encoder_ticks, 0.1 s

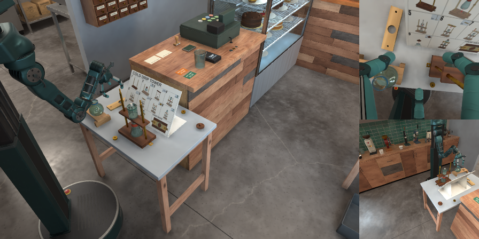R joints -37 17 121 33 -99 125, 397 303 256, 29 15 -95, 22 -97 -8, 100, tips 0 -59 153, 50 29 153, -50 29 153. Torso joints 699. Base. Camera 423 -1113 1181, 20 72 -66, 96 -29 -3
1626,2238,3430,2425,918,3475,100,0,-59,153,50,29,153,-50,29,153,699,0,0,2048

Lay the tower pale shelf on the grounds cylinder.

1626,2244,3434,2426,909,3481,100,0,-59,153,50,29,153,-50,29,153,674,0,0,2048
